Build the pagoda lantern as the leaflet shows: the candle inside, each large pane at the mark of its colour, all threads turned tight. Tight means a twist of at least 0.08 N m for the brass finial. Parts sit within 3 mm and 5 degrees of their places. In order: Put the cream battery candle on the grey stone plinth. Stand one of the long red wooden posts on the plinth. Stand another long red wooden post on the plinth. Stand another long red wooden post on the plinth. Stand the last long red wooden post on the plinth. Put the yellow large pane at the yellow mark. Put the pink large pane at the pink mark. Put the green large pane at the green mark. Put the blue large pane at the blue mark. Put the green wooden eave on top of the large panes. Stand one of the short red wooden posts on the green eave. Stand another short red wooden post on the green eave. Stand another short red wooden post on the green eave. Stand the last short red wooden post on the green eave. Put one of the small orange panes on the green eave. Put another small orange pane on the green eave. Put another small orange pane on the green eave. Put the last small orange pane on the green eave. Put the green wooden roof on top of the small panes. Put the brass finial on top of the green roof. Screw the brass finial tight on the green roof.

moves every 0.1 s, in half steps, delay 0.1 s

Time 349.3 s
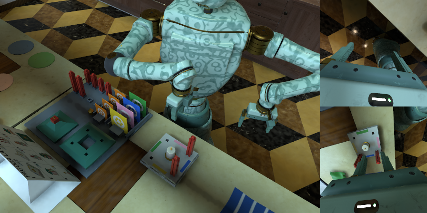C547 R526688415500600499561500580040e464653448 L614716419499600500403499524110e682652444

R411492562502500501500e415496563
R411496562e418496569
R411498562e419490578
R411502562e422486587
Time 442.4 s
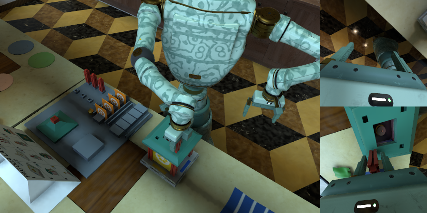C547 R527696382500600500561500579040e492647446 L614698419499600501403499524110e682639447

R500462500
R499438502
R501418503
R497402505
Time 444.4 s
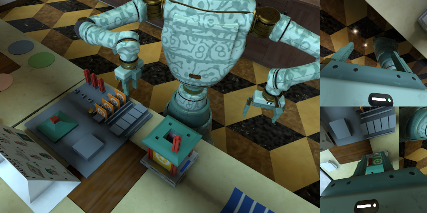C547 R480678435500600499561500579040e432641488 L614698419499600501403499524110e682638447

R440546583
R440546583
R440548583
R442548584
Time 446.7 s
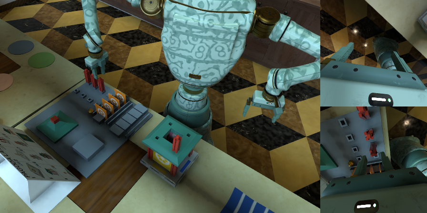C547 R435719502501600500561500579040e432612553 L614698419499600500403499524110e682638447

hold
hold
R500514500
R500532500
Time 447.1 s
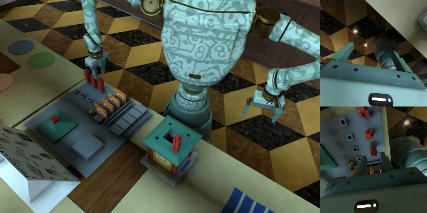C547 R435719502501600500561500579040e432612553 L614698419499600500403499524110e682638447

R500554500
R500566500
R500564500
R500552500
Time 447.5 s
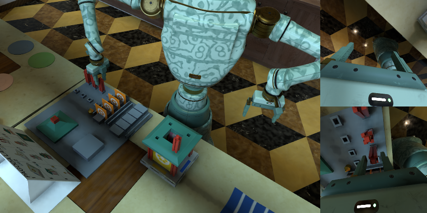C547 R435731502501600500561499579040e429619549 L614698419499600501403499524110e682638447

R500532500
R502514501
R499504502
hold
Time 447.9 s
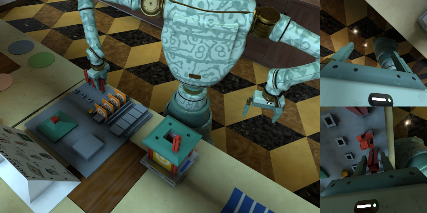C547 R435737502501600500561499579040e427624545 L614698419499600500403499524110e682638447

hold
R502498501500500500460
hold
hold
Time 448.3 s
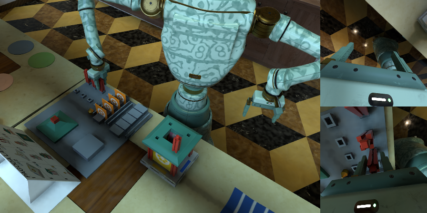C547 R435737502501600500561500579024e427624545 L614698419499600501403499524110e682638447

R500500500
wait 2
R500482500
R501460498
R508440489e512470525
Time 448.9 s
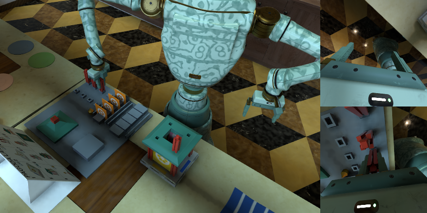C547 R435735502501600500561500579022e428621547 L614698419499600501403499524110e682639447

R520428475e512476521
R534428455e505488506
R545432439e497508491
R554440426
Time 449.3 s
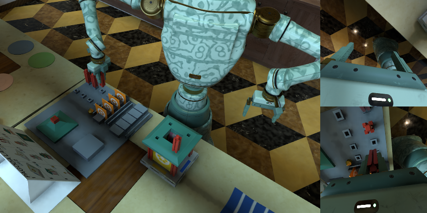C547 R439722497500600500561500579022e429618550 L614698419499600500403499524110e682639447

R560448420
R563456420
R566458419
R568462420
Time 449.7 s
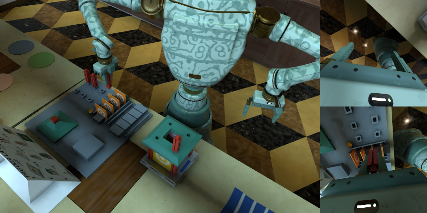C547 R451711481500600500561500579022e426625542 L614698419499600500403499524110e682639447

R568464420
R570466420
R573468419
R575470420
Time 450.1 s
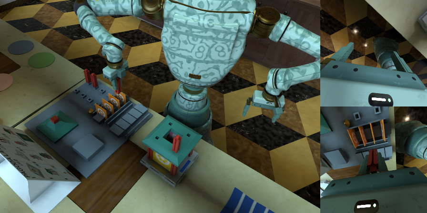C547 R465703464500600500561500579022e424641524 L614698419499600500403499524110e682639447

R575472423e528532378
R576474426500500500500e534514380
R577474424
R579474425
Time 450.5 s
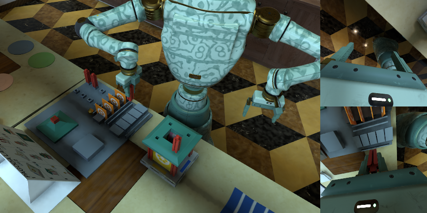C547 R481697447500600501561500579022e430649498 L614698419499600500403499524110e682639447

R582476428
R582478431
R582480431
R584482432499500497500e575496420
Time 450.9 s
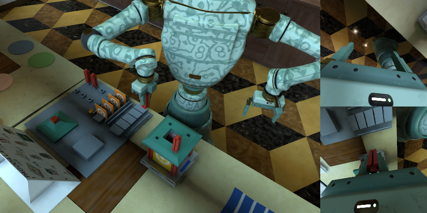C547 R498692432499600501561500579022e441647475 L614698419499600500403499524110e682639447

R586484433e580498427
R587486434e586494433
R587488434e588492440
R587492434e593494447
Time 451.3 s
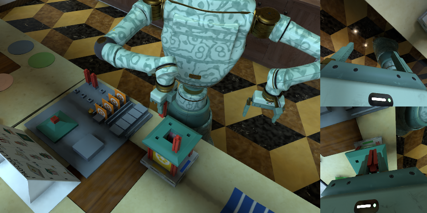C547 R516688417499600502561499579022e459645459 L614698419499600501403499524110e682639447

R587498438e597500455
R578502447
R563508458
R541514472
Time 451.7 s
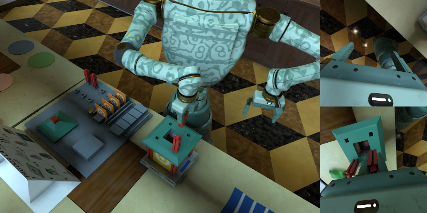C547 R534687404499600502561499579022e479644449 L614698419499600500403499524110e682638447

R520518485498498499500
R506512495
hold
hold
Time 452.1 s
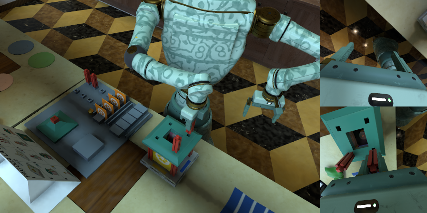C547 R541690400500600501560500580022e486646447 L614698419499600501403499524110e682639447

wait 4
R499500502
hold
hold
hold
R500500500
R500504500
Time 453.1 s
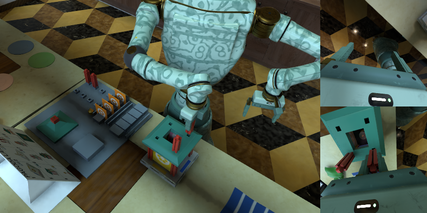C547 R540690400500600501560500580022e486646447 L614698419499600501403499524110e682638447

R502508501
R501510503498500499500
R499508502
R500508500
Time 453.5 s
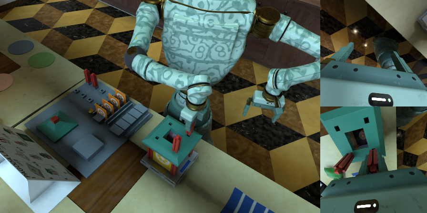C547 R540692400500600500560500580022e486647448 L614698419499600501403499524110e682638447

R500510500
R502510501
R499508502
R499508502
